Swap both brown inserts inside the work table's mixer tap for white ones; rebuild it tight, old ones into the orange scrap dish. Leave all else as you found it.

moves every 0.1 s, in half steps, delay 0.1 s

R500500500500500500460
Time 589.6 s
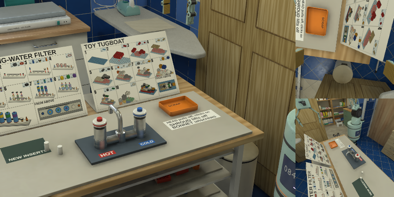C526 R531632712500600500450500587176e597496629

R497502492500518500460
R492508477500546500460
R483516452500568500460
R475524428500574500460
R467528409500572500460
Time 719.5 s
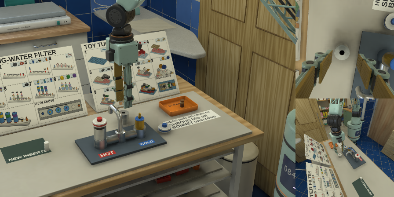C526 R475693633501600499549498413062e545518606

R498534506
R502516501
hold
R500502500
hold
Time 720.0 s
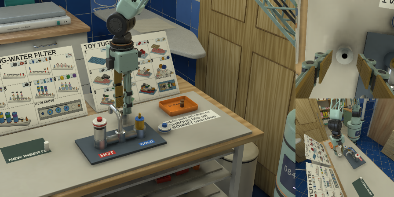C526 R475698633500600500549500413062e543520607

hold
hold
R500510500
R500524500
R500536500
R500536500
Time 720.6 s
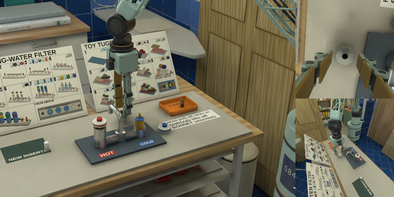C526 R475701633500600500549500413061e540523608

R498530499
R500522500
R500512500
hold
hold
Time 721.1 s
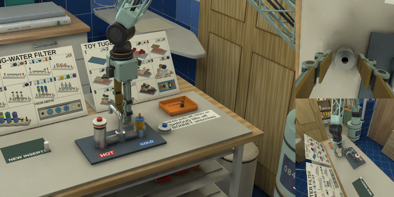C526 R475707633500600500549500413061e538526609

R500498500500500500460
R500498500500500500460
R500500500500500500460
R500500500500500500460
R500500500500500500460
R500500500500500500490
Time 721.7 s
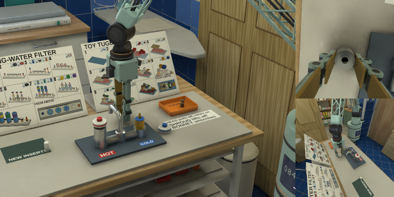C526 R475707633500600500549500413044e538525609

R500500500500500500490
R500500500500500500490
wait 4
R500486500
R500470500
R501442496
R506422491
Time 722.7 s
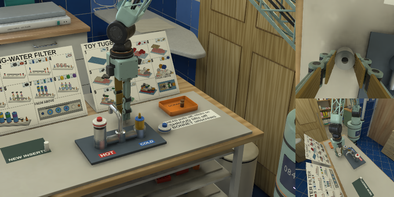C526 R475703633500600500549500413043e541522607

R513406477
R522404461
R532418442
R542432428
R548450418
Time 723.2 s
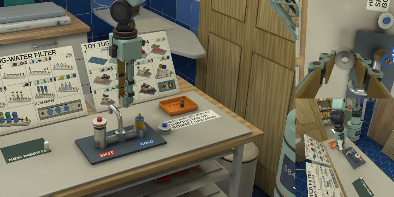C526 R480681624499600501549501413043e556506596

R550464412
R546484417
R539500429
R527526455
R513542477
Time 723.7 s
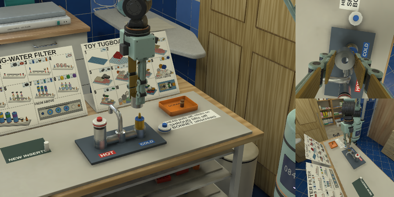C526 R491675604499600501549502413043e564499586

R503546493
R503532499
R502514501
R500504500
hold
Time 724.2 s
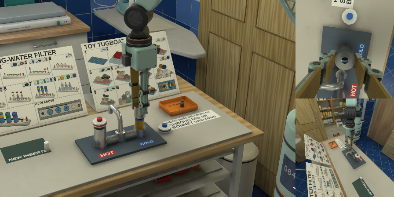C526 R492683603500600500549500413043e559502587

hold
R499506497
R499512497
R498516499
R500518500
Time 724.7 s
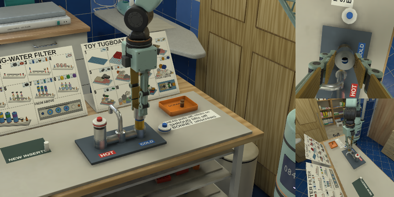C526 R492684602500600500549500413043e557503587

R500526500
R498534499
R498534499
R500528500
R500522500
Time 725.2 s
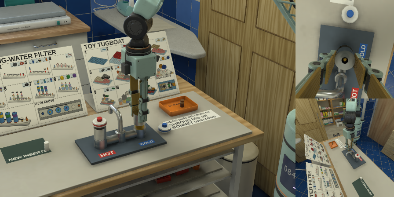C526 R492691602501600500549500413043e552507588

R500516500
R500508500
hold
hold
hold
R500502500500500500518
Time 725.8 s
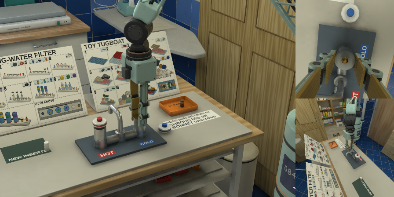C526 R492694602500600500549500413043e551508588

hold
hold
hold
hold
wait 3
R500486500
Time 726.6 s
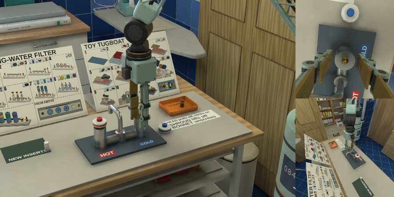C526 R492694602500600500549500413062e550509589

R500468500500500500506
R500444500
R503432503
R521442513
R544466524
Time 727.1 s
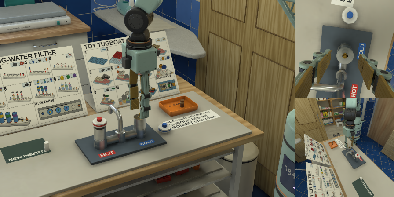C526 R493682603500600500549500413068e560501587

R569500538
R582524548
R582548548
R572562542
R551570529
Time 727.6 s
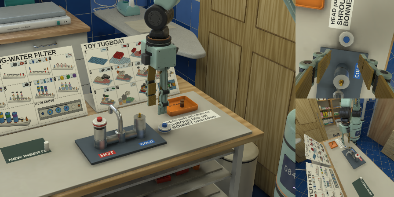C526 R512689614499600499549500413068e565500596

R530566516
R513552505
R506534502
R502516501
hold
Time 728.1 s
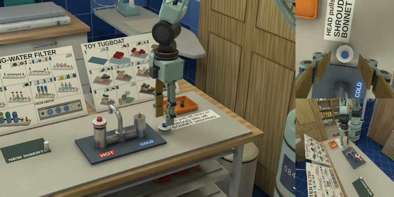C526 R516700616500600500549499413068e558506600

hold
hold
R500514500
R500528500
R500540500
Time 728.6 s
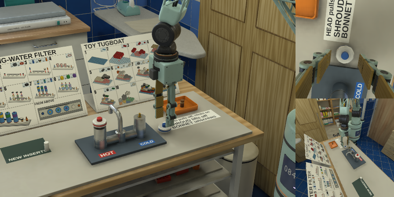C526 R516703616500600500549500413068e555508601

R500542500
R500536500
R500526500
hold
R500504500
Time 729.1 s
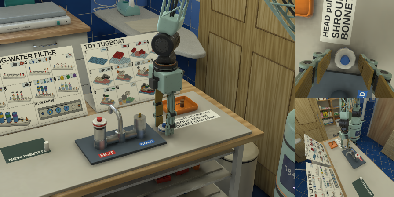C526 R516711616501600500549500413068e549513604

R500500500
R500500500500500500460
R500500500500500500460
R500500500500500500460
R500500500500500500460
R500500500500500500490
